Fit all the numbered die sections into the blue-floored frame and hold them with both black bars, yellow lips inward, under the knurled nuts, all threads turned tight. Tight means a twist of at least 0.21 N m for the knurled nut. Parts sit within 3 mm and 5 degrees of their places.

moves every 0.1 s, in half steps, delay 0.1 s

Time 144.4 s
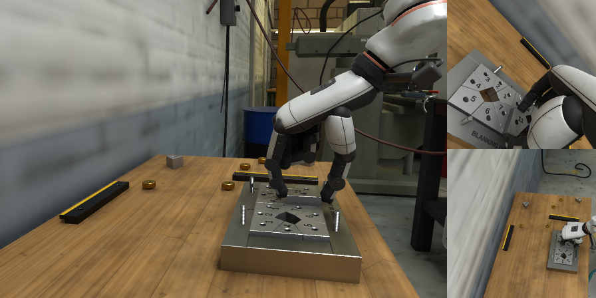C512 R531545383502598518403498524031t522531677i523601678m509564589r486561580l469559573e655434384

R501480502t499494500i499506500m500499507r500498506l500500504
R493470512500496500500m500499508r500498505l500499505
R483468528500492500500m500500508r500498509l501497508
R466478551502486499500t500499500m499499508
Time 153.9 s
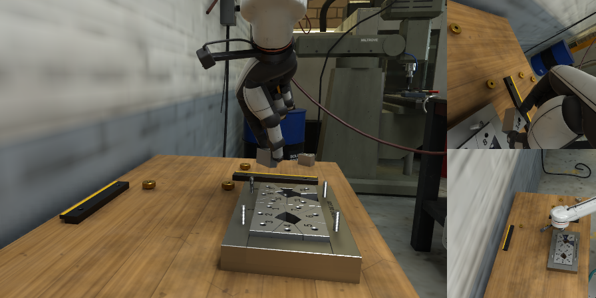C512 R523534408531595510483495598017t521540676i521592678m509564589r486560580l469560572e612436379

R526522472496526493500
R513522488496512495500
R505518496
hold
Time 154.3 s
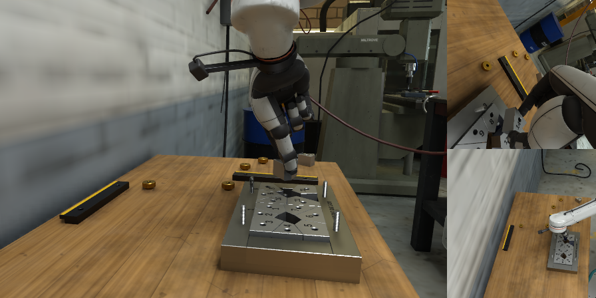C512 R528538402534594503500497600017t521540676i521592678m509564589r485561579l469560572e608438377

hold
hold
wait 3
R502498501
R503498503
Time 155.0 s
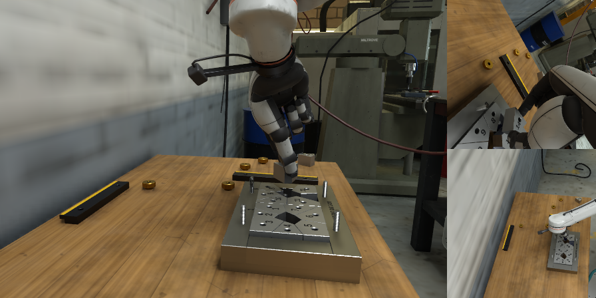C512 R528539402535594502500498600017t521540676i521592678m509564589r485561579l469560572e607438377

hold
hold
hold
R501500502500502500500
R501504502
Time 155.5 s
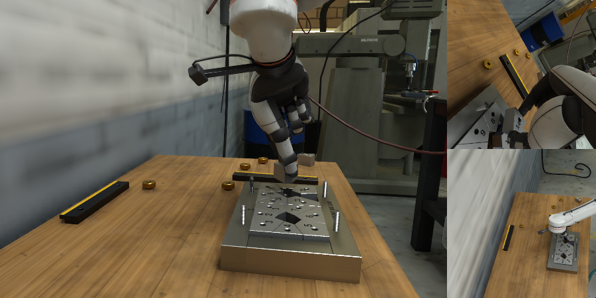C512 R528539402535594502500498600017t521540676i521592678m509564589r485561579l469560572e607438378

R501508504501504502500
R501508504
R501508504500502500500
R502510501
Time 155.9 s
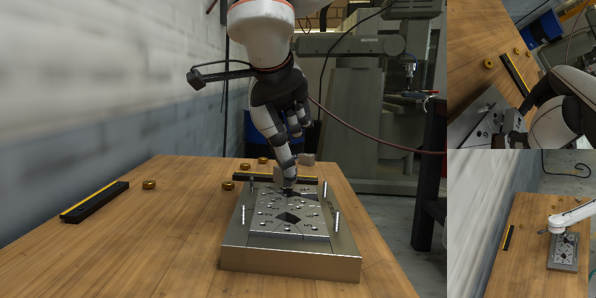C512 R528541403534594502502497600017t521540676i521592678m509564589r485561579l469560572e605438378

R502508499
R501506496
R500504494
R501506496
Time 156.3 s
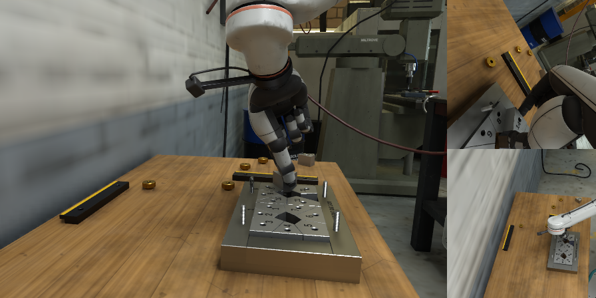C512 R527544402535594502502497600017t521540676i521592678m509564589r485561579l469560572e604439377

R502506499
R502506501
R502506501
R502508501
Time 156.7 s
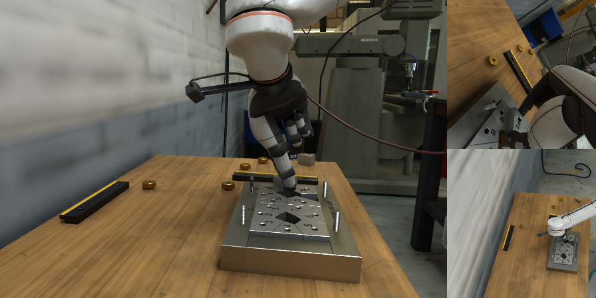C512 R528546402535594502503497600017t521540676i521592678m509564589r485561579l469560572e603439377

R502508501
R502504501
hold
hold
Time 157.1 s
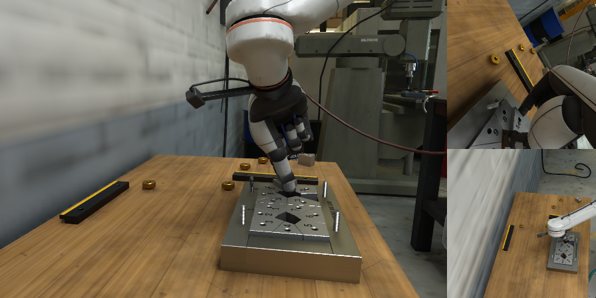C512 R528547402535594502502497600017t521540676i521593678m509564589r485561579l469560572e603439377

Rt501514496i503485496
Rt500506499i501493499
R502496499t500499500i499500500
R502492499t500499500i499501500
R502484499t500498500i500501500
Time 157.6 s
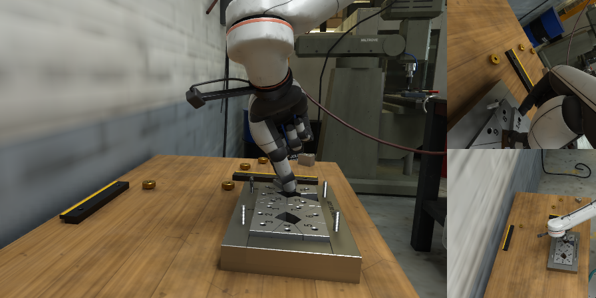C512 R528547402535594502502497600018t521539676i521594678m509564589r485561579l469560572e603439377

R503476503t500497500i500504500m500499502r500499502l500499502
R505464511500502500500t500495500i500506500m500500503l501496504
R508456523500508500500t501495500m500498510r500497508l501498504
R520466549500518500500m499501510r500498505l501498507
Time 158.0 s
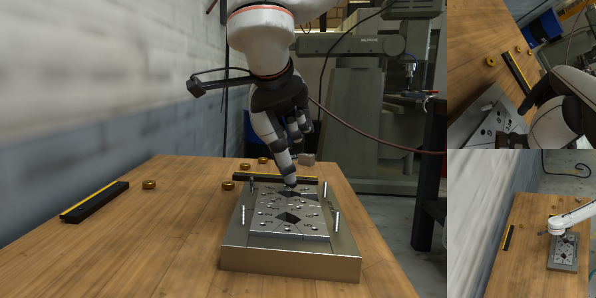C512 R528542403534594502503497600023t520536676i521597678m509563591r485560581l468558574e605439378

R529484577500526500500m499500509r501496506
R538496602500534500500m500501505r501498505l501499503
R545498618500540500500m500500503l501500502
R548500624501542498500m500500503r500500503l501500502
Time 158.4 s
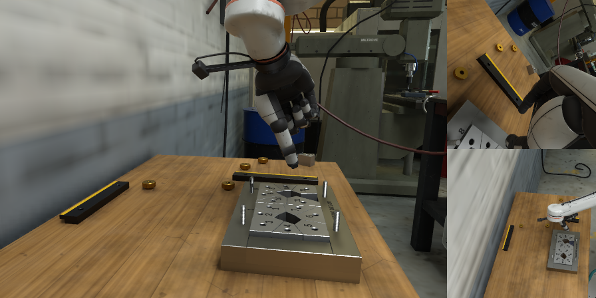C512 R533538418533594495522498598027t521533676i521601678m509562601r486556589l469556581e607438382

R548498622501542498500r500501502l500500502
R548500622502542499500m500500502r499501502l500500502
R548500624504544499500m500500502r499501502l500500502
R549500626503544497500
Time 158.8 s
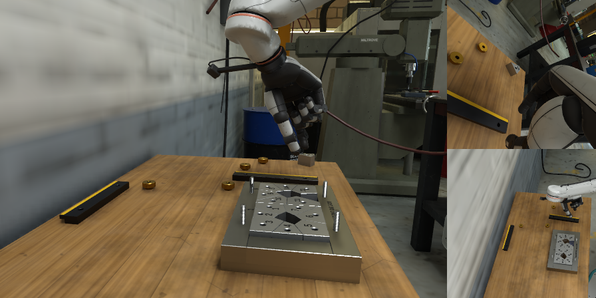C512 R543538444530594483552499585027t521533676i521601678m509562604r486556592l469556583e604440392

R546498622501540498500l501499501
R547498620502540499500
R547500620504540499500
R542504599504534499500
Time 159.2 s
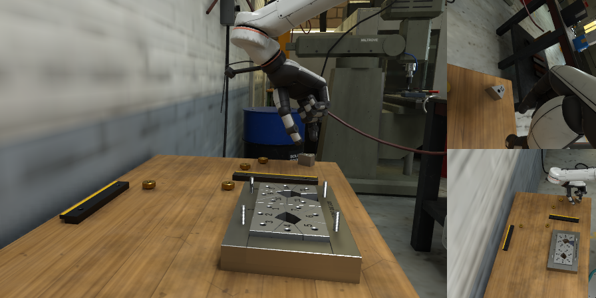C512 R553538471523594474577498564027t521533676i521601678m509562605r486557594l470555585e599445407

R531510575502526499500
R518524543502514499500
R509536518502506499500
R503532503
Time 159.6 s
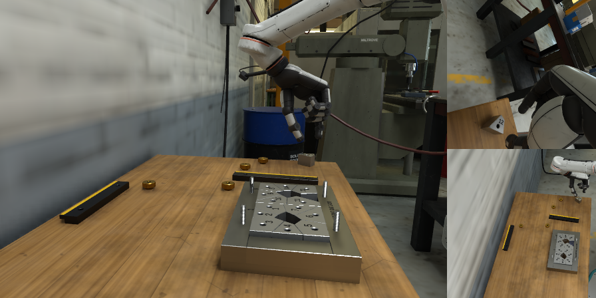C512 R560541488518594470588498547027t521533676i521601678m509562605r486557594l470555585e596452419

R499520498
R499508496
R501502498502500499500
hold
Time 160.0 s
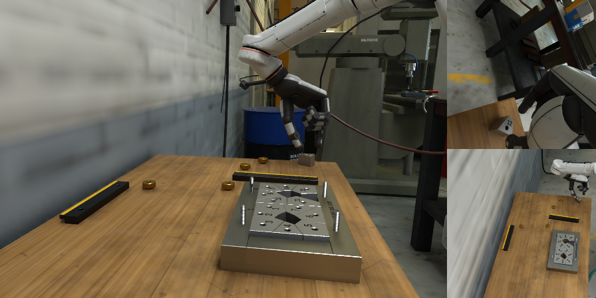C512 R560546488518594471589497546027t521533676i521601678m509562605r486557594l470555585e595454420

hold
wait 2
R501498498
R501498496
hold
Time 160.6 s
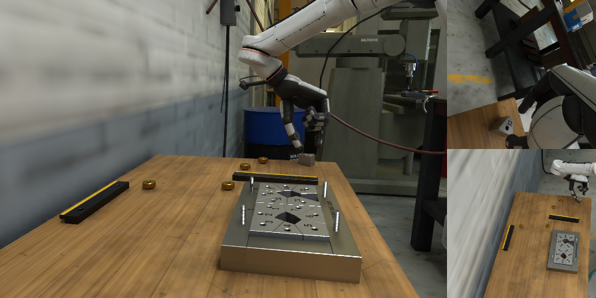C512 R560546488518594471589497546027t521533676i521601678m509562605r486557594l470555585e595454420

hold
hold
R504506499t500501500i500498499
R504516499500502500500t501505500i501494499m500500498r500501498l500500498
R503524497t500501500i500498500m499500500r500501500l501500500
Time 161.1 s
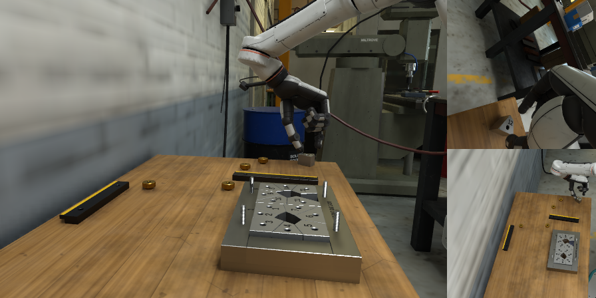C512 R560547488518594471589497546026t521533676i521599678m509562605r486557594l470555585e595454420

R503526497t500504499i500495499m500500498r500500499l500500499
R504522499t499498501i499502501m500500501r500500501l500500501
R502516499
R502508499m500500502
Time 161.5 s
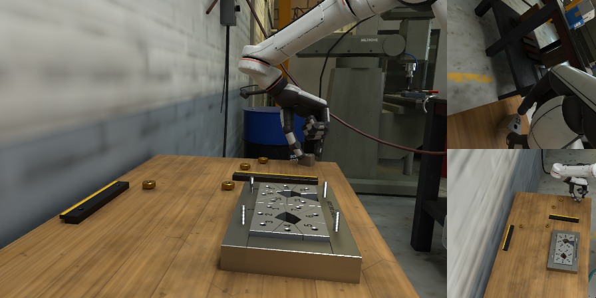C512 R561553488518594471589497545023t521535676i521598678m509562604r486557593l469555584e594455421

R501502498t500499500
hold
hold
Rt500504500i500495500
Rt500506500i500493500
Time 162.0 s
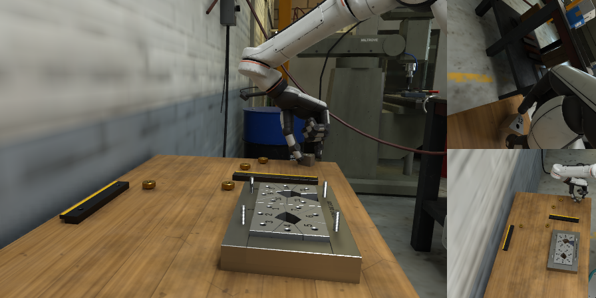C512 R560554488518594471589497545026t521534677i521599679m509562605r486557594l469555584e593455421

Ri500493500
Rt500505500i500493500
Rt500505500i500492500
Rt500502500i500495499
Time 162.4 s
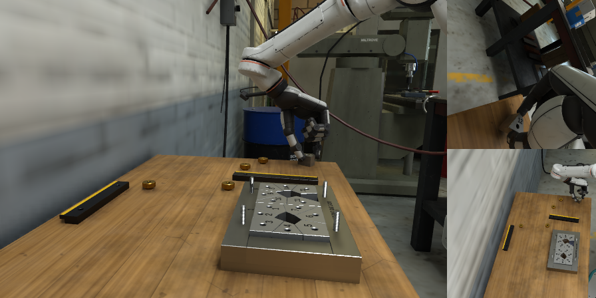C512 R560554488518594471589497545016t521540677i521592679m509562605r486557594l469555584e593455421

Rt501507498i502491497m500500498r500500498l501500498
Rt501513496i502486495m500499495r500500496l501501496
Rt501516495i502485495r500500496
Rt501517496i502484496m500500495r500500496l501501496
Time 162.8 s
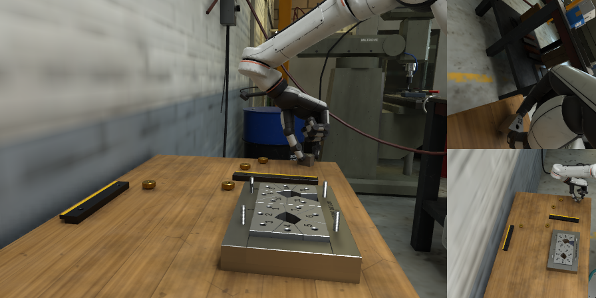C512 R560554488518594471589497545015t521540677i522590678m509561602r486557591l470556582e593455421

Rt502517496m500500495r500500496l501501497
Rt502517496r500501496l501501497
Ri503483495m500500496r500501496l500501497
Rt502518496m500500496r500501496l500501497
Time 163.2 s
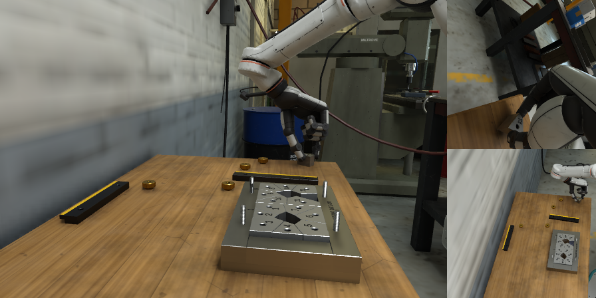C512 R560554488518594471589497545014t521540677i522590679m509561597r486558586l470557577e593455421

R502496499m500500496r500501496l500501497
R502494499m500500496r500501496l500501497
R502484499
R501470498m500501497r499502498l500501498
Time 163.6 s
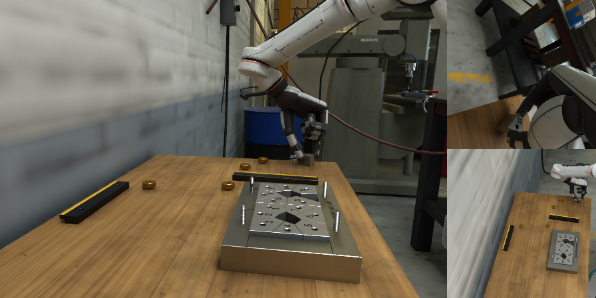C512 R561553488518594471589497545014t522540677i522590679m510562592r486559581l469559573e593455421

R500448492500496500500
R497432482500490500500m500502498r499502499
R491428459500476500500
R483438432498458501500
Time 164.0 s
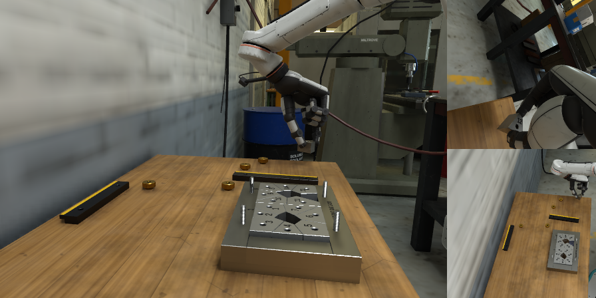C512 R560542486519594472586497550015t522540677i522590679m510563589r485560580l469560572e596452418

R477460407500442500500
R472480390500432500500
R472494381500426500500
R471498379500426500500
